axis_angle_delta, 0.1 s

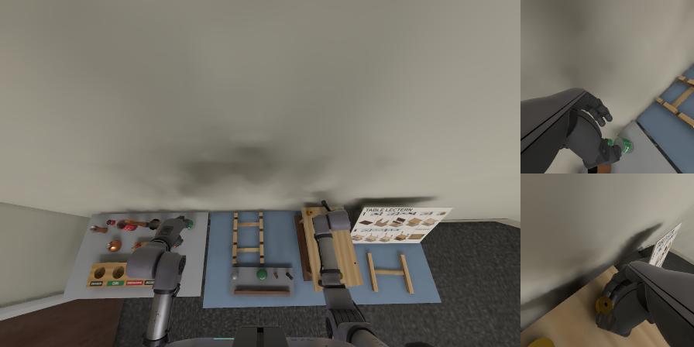R 360 -337 190, -2 25 -97, 36 -90 -24, 26, tips 14 27 124, 22 68 125, 5 68 125, -12 43 55, -28 40 51. L 270 306 351, -7 12 -99, -99 7 8, 42, tips 15 -19 124, 23 -75 126, 5 -75 125, -11 -40 66, -27 -37 59. Base. Head 0 67. Camera 218 0 1074, 39 0 -92, 0 -100 0

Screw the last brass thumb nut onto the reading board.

right position: -0.1 0.0 0.0; rotation: 0.03 -0.25 0.97 16.9; gripper: 3.0; thumb: 0.0 -0.4 0.0; index: 0.0 0.3 0.0; middle: 0.0 0.4 0.0; ring: 0.0 0.0 0.1; little: 0.0 0.0 0.0
left position: 0.0 0.0 0.0; gripper: 4.2; thumb: 0.0 0.0 0.0; index: 0.0 0.0 0.0; middle: 0.0 -0.1 0.1; ring: 0.0 0.0 0.0; little: 0.0 0.0 0.0
base: 0.0 0.0 0.0
head: 0.1 0.0
